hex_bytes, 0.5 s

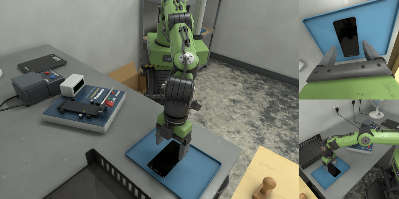R 89 509 433, 0 100 0, 75 0 -66, 80. Camera 568, 2 60 80, 100 -4 0

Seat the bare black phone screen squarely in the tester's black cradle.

7F57F39A78078027D2251
